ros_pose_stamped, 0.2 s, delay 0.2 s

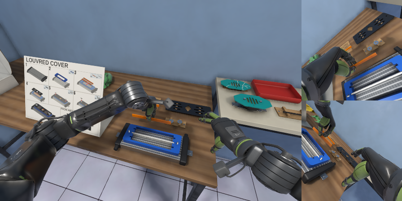R 460 -87 107, 44 22 -87, 77 41 49, 96, tips 15 -10 124, 24 103 125, 6 104 125, -10 40 66, -21 39 60. L 507 145 79, 0 -2 -100, -100 0 0, 2, tips 15 -38 124, 24 -55 125, 6 -56 125, -10 -41 60, -21 -40 55. Base. Camera 104 24 526, 73 22 -64, 28 -96 0
right_pose: {position: {x: 0.4598, y: -0.0870, z: 0.1073}, orientation: {x: 0.499, y: 0.829, z: 0.215, w: 0.133}}
right_gripper: {position: 0.0960}
right_thumb: {thumb_x: 0.0151, thumb_y: -0.0101, thumb_z: 0.1237}
right_index: {index_x: 0.0241, index_y: 0.1035, index_z: 0.1251}
right_middle: {middle_x: 0.0060, middle_y: 0.1036, middle_z: 0.1253}
right_ring: {ring_x: -0.0101, ring_y: 0.0401, ring_z: 0.0661}
right_little: {little_x: -0.0215, little_y: 0.0392, little_z: 0.0597}
left_pose: {position: {x: 0.5067, y: 0.1445, z: 0.0790}, orientation: {x: 0.706, y: -0.708, z: 0.005, w: 0.008}}
left_gripper: {position: 0.0023}
left_thumb: {thumb_x: 0.0145, thumb_y: -0.0381, thumb_z: 0.1238}
left_index: {index_x: 0.0243, index_y: -0.0546, index_z: 0.1250}
left_middle: {middle_x: 0.0059, middle_y: -0.0561, middle_z: 0.1250}
left_ring: {ring_x: -0.0103, ring_y: -0.0412, ring_z: 0.0603}
left_little: {little_x: -0.0212, little_y: -0.0403, little_z: 0.0548}
base: {forward: 0.0000, left: 0.0000, turn_left: 0.000}

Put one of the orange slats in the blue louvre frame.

right_pose: {position: {x: 0.4597, y: -0.0872, z: 0.1073}, orientation: {x: 0.499, y: 0.829, z: 0.215, w: 0.133}}
right_thumb: {thumb_x: 0.0152, thumb_y: -0.0101, thumb_z: 0.1239}
right_index: {index_x: 0.0242, index_y: 0.1035, index_z: 0.1253}
right_middle: {middle_x: 0.0061, middle_y: 0.1042, middle_z: 0.1253}
right_ring: {ring_x: -0.0102, ring_y: 0.0402, ring_z: 0.0654}
right_little: {little_x: -0.0212, little_y: 0.0392, little_z: 0.0597}
left_pose: {position: {x: 0.4533, y: 0.1172, z: 0.0723}, orientation: {x: 0.706, y: -0.708, z: 0.000, w: 0.011}}
left_gripper: {position: 0.0000}
left_thumb: {thumb_x: 0.0157, thumb_y: -0.0412, thumb_z: 0.1230}
left_index: {index_x: 0.0233, index_y: -0.0536, index_z: 0.1250}
left_middle: {middle_x: 0.0058, middle_y: -0.0548, middle_z: 0.1245}
left_ring: {ring_x: -0.0105, ring_y: -0.0413, ring_z: 0.0601}
left_little: {little_x: -0.0206, little_y: -0.0403, little_z: 0.0547}
base: {forward: 0.0000, left: 0.0001, turn_left: 0.000}
